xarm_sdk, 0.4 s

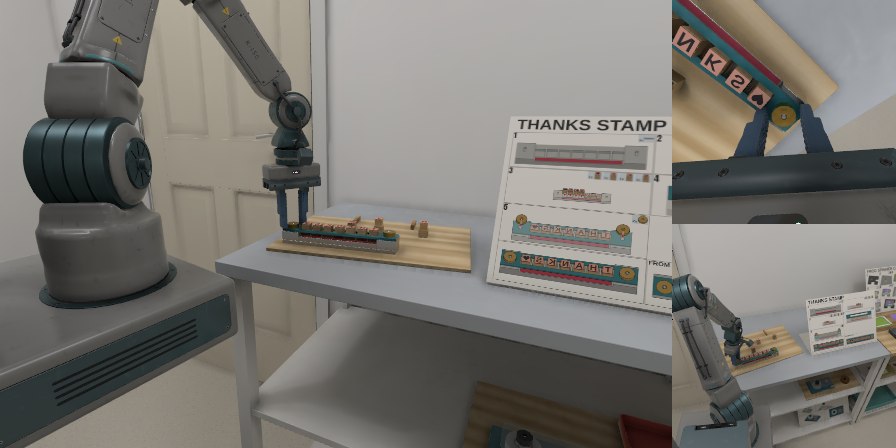R 434 15 53, 0 1 -100, -92 39 0, 33. Base. Camera -148 -553 276, 76 59 -27, 61 -79 0
arm.set_servo_cartesian([433.8, 15.2, 52.8, -180.0, 0.5, -113.2])
arm.set_gripper_position(252)
base.move(0.0, 0.0, 0.0)

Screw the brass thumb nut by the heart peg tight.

arm.set_servo_cartesian([434.0, 15.0, 52.7, -179.8, 0.3, -71.9])
arm.set_gripper_position(290)
